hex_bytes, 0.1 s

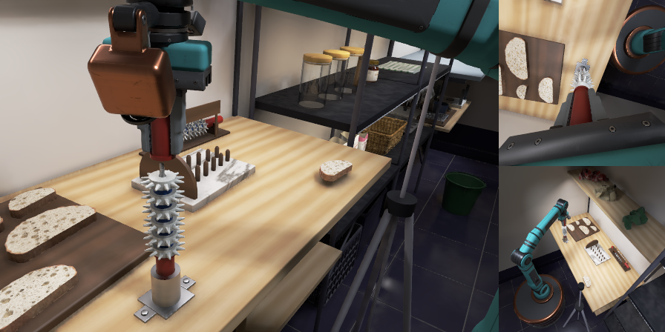R -96 179 445, 0 100 0, 100 0 -9, 25. Base. Camera 430, 3 42 91, 100 -6 0

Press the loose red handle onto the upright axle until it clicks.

800800800800800800FF8800800800
